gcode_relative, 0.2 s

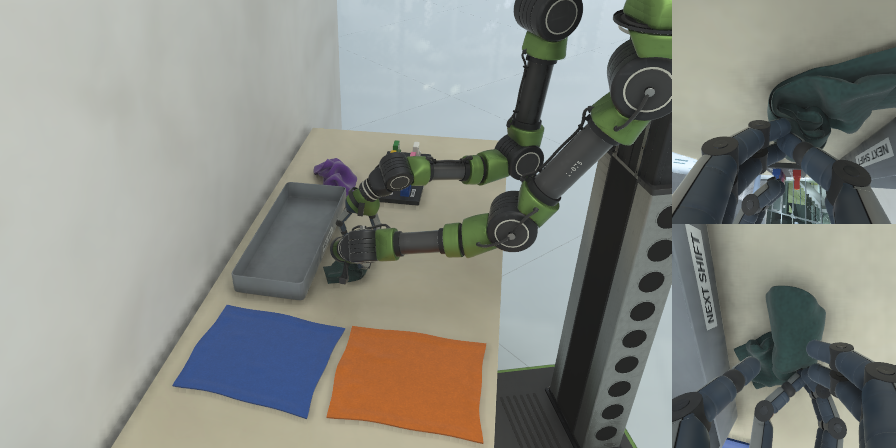R 546 -186 92, 14 -4 -99, -95 26 -15, 40, tips 0 -29 146, 12 28 147, -12 28 146. L 547 -138 50, -32 -58 -75, 88 -48 0, 0, tips 0 3 145, 12 -3 147, -12 -3 146. Base. Camera 718 1218 1080, -7 -83 -55, -99 11 -4

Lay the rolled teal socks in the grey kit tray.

T1 G91 G1 X-0.9 Y0.3 Z-0.7 A0.0 B0.0 C0.0 S50.9
T1 M100 (thumb) 0.0 -8.0 0.0
T1 M100 (index) 0.0 9.2 0.1
T1 M100 (middle) 0.0 7.9 0.1
